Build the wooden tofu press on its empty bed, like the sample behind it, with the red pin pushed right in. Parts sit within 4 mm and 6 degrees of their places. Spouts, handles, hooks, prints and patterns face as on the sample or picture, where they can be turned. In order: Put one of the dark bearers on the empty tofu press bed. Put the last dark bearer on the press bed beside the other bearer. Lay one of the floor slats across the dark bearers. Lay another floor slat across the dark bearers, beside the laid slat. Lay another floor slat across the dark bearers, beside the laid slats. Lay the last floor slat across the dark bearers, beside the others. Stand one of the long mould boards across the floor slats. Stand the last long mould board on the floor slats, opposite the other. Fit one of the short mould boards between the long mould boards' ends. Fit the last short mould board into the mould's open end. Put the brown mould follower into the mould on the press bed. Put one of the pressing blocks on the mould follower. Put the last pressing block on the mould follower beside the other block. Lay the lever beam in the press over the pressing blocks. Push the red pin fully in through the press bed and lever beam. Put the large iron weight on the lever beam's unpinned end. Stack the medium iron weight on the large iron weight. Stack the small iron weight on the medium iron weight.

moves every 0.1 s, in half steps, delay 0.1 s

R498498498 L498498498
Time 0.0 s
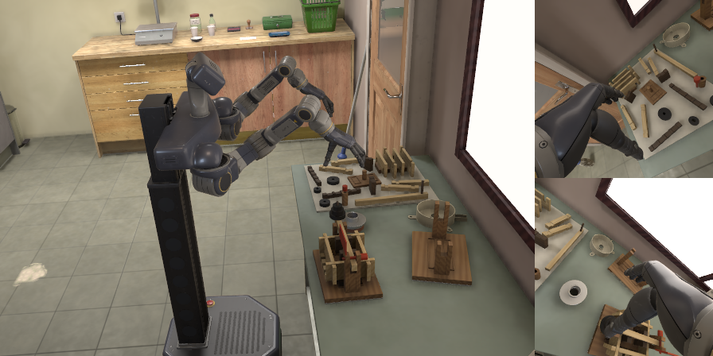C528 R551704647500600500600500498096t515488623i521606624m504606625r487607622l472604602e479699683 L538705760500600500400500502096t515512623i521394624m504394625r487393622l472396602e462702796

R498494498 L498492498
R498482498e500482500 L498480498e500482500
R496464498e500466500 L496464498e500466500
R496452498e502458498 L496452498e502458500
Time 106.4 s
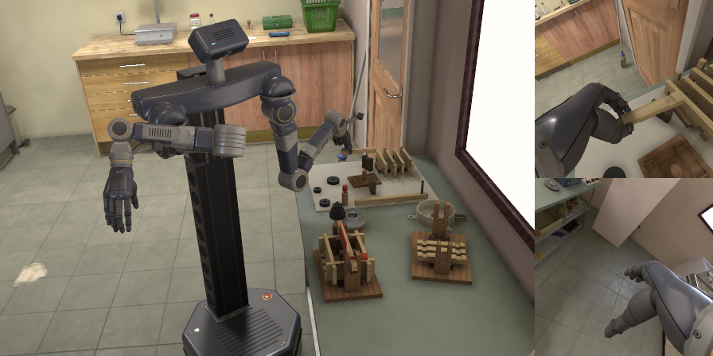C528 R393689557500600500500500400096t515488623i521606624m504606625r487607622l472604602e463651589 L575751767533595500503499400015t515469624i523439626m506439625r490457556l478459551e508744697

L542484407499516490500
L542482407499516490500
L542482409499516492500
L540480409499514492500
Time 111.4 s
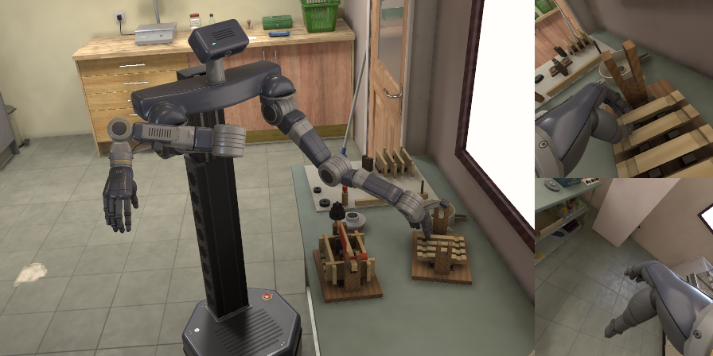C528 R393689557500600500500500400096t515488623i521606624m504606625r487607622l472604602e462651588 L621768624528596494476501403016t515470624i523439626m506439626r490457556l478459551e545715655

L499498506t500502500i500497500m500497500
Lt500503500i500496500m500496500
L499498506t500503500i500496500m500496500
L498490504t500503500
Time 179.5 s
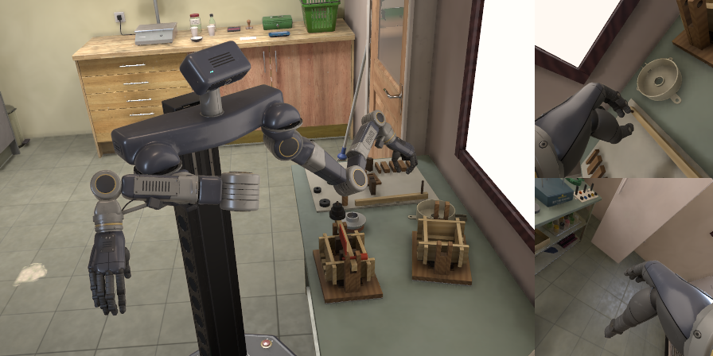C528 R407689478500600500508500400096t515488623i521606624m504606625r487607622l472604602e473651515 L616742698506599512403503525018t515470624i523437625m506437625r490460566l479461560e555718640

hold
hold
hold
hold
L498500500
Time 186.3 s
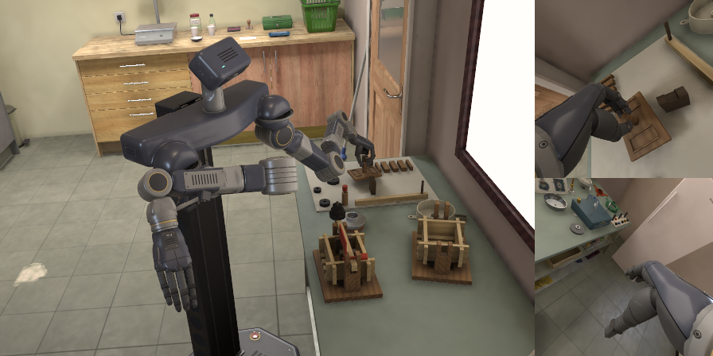C528 R441689478500600500534500406096t515488623i521606624m504606625r487607622l472604602e496651532 L586757746500600500402500482011t515465624i524440624m506440625r491460559l479460553e541721673

L509468487t501483494
L522442476
L536432459500496500500r500499499l500499499e530484475
L549432446500492502500
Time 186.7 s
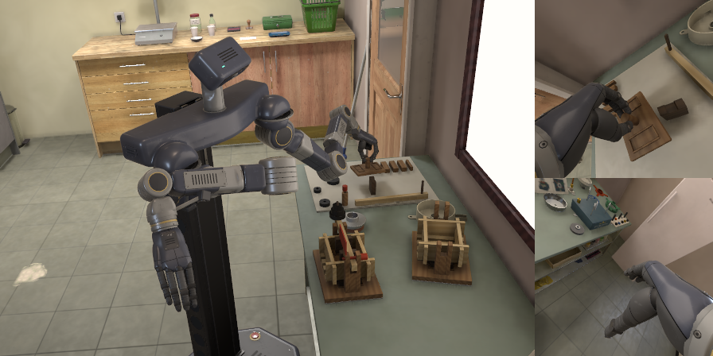C528 R441689478500600500534500406096t515488623i521606624m504606625r487607622l472604602e496651532 L590749742500600500402500482011t515465624i524440625m506439625r490459557l479459551e543720671

L558436439500490504500
L558442437500490504500r500498499
L558446433500490502500
L557450429500488502500
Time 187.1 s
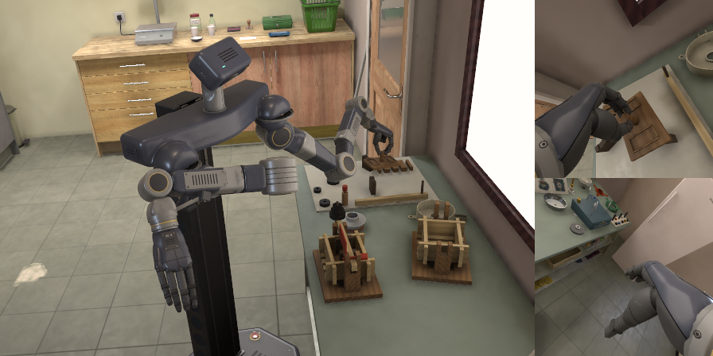C528 R442689478500600500534500406096t515488623i521606624m504606625r487607622l472604602e496651532 L603736728497600500403498475011t515465624i524440625m506439625r490458556l478459551e550717663

L553452424500488502500
L549456420500488502500
L546460416502486502500
L542462413502486502500
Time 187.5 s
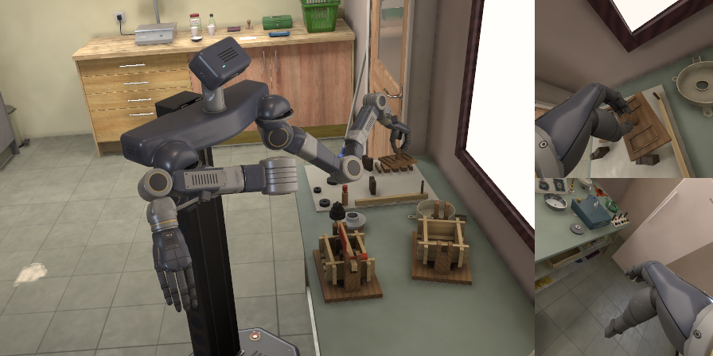C528 R441689478500600500534500406096t515488623i521606624m504606625r487607622l472604602e496651532 L615726711495600500406496465011t515465624i524440625m506439625r490457556l478459551e554714653

L540464411500484502500
L536468409500484502500
L532472407502484500500
L531474404502482500500
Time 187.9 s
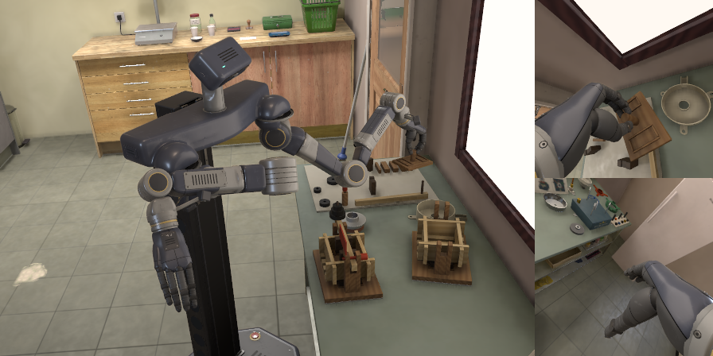C528 R441689478500600500534500406096t515488623i521606624m504606625r487607622l472604602e496651532 L624719690494600501411495454011t515465624i524440625m506439625r490457556l478459551e556712642

L529476402502480500500e503486442
L527478402502478500500
L523482400502478500500
L519488399502476498500
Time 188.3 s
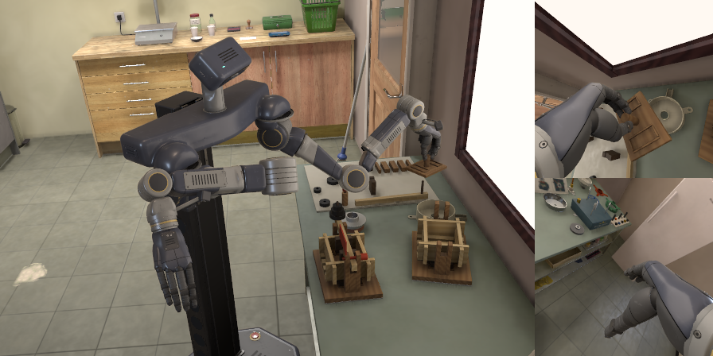C528 R441689478500600500534500406096t515488623i521606624m504606625r487607622l472604602e496651532 L630714668494600502420496440011t515465624i524440625m506439625r490457556l478459551e556710630

L515494399502474498500
L509500396500474498500
L503508398500474498500
L497514399502474498500
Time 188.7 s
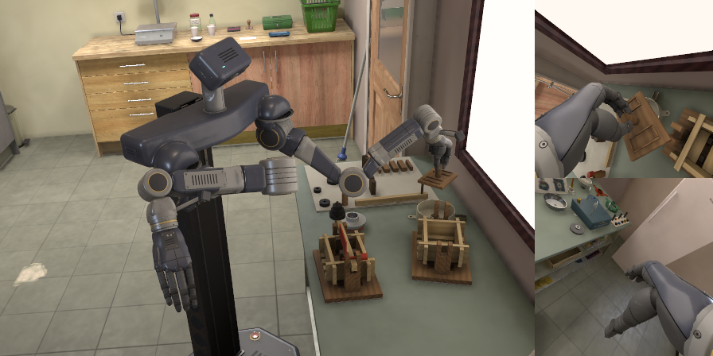C528 R441689478500600500534500406096t515488623i521606624m504606625r487607622l472604602e496651531 L633714645495600502433498426011t515465624i524440625m506439625r490457556l478459551e555707619

L491522401502472498500t500483494i498507498m499511495
L487530402500470498500
L482536404500470498500
L482540410500470498500
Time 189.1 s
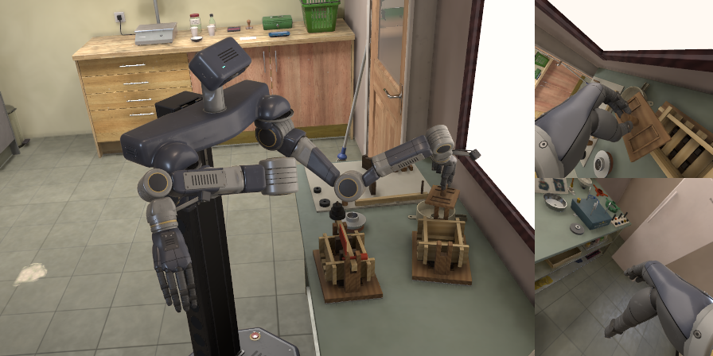C528 R441689478500600500534500406096t515488623i521606624m504606625r487607622l472604602e496651531 L631720623496600502451500413011t515465624i523440625m506440625r490457556l478459551e551705610

L483550424500470496500
L487560443500472496500
L493562471500482498500
L497550494
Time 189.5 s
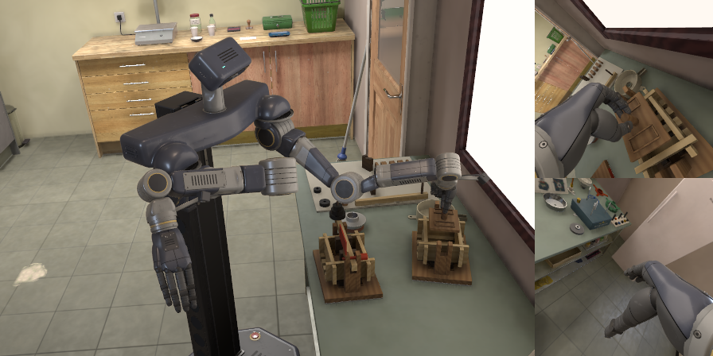C528 R441689478500600500534500406096t515488623i521606624m504606625r487607622l472604602e496651531 L628732608497600503470502405011t515465624i523440625m506440625r490457556l478459551e549703604

L498528502t500486495i499506498m500510495
L498508502t499489497i500504499m500508496
L498498502
hold
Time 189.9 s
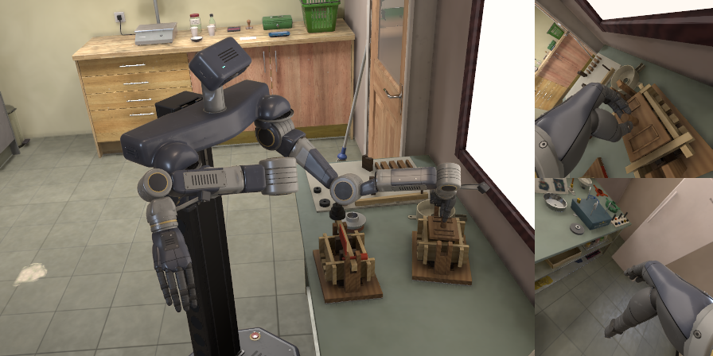C528 R441689478500600500534500406096t515488623i521606624m504606625r487607622l472604602e496651531 L628738607497600502471502404011t515466624i524440625m506440625r490457556l478459551e548705604

Lt500487496
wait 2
L498496504t500486495i499505498m500509496
hold
Lt500485495
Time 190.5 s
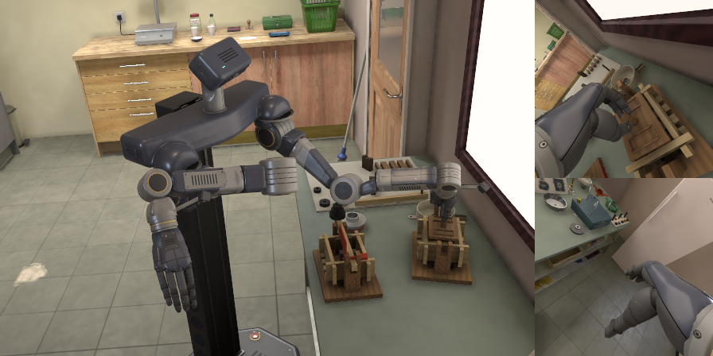C528 R441689478500600500534500406096t515488623i521606624m504606625r487607622l472604602e496651531 L628738607497600502471502404011t515466624i524440625m506440625r490457556l478459551e548705604

hold
hold
L496508504498498498500t500484495m500510496
L496516504496498496500
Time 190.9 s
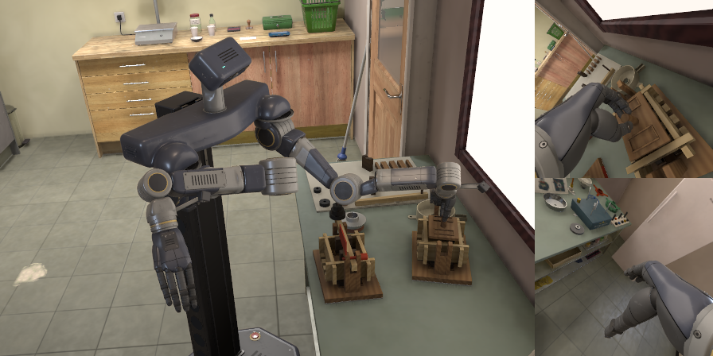C528 R441689478500600500534500406096t515488623i521606624m504606625r487607622l472604602e496651531 L628738608498600502471501404011t515466624i524440625m506440625r490457556l478459551e548705604

L496518504m499510495
L498516502t500483494i499506498
Lm499511495
L498502502500498500500
